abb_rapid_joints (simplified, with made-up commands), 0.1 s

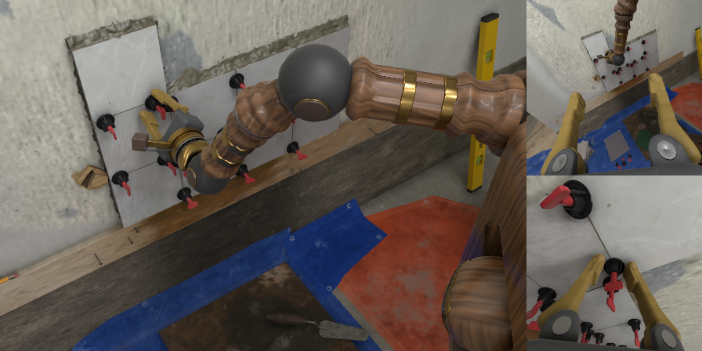R joints 104 -7 -13 76 -124 -62 -64, 671 -407 726, 70 -71 -1, -45 -45 77, 32. L joints 131 40 9 136 93 -55 -14, 378 101 795, 40 -92 -7, -92 -39 -7, 100. Torso joints 157. Camera 303 345 1373, 15 -68 -72, -98 -20 0
T_ROB_R: MoveAbsJ [104.2,-6.6,-12.9,75.6,-124.3,-61.6,-64.2], v10, fine, tool0;
T_ROB_R: g_MoveTo 32.0;
T_ROB_L: MoveAbsJ [131.0,39.8,8.5,135.7,92.8,-54.6,-14.5], v10, fine, tool0;
T_ROB_L: g_MoveTo 100.0;
Set_torso [156.8];

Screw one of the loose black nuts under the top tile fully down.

T_ROB_R: MoveAbsJ [103.3,-8.8,-16.0,74.9,-121.8,-59.7,-78.3], v150, fine, tool0;
